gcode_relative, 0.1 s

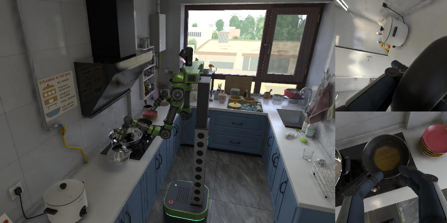R 481 -320 488, 56 -14 -82, -24 -97 0, 34, tips 0 -26 145, 12 25 146, -12 25 147. L 552 476 491, 15 93 -34, 20 -36 -91, 0, tips 0 9 143, 12 35 62, -12 35 61. Base. Camera -235 1931 1437, 21 -90 -38, -97 -23 0

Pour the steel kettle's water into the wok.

T1 G91 G1 X0.0 Y0.0 Z0.0 A0.0 B0.0 C0.0 S34.2
T2 G91 G1 X1.3 Y-0.4 Z18.6 A-0.1 B-0.9 C-1.1 S0.0
T2 M100 (middle) 0.0 1.6 -0.9
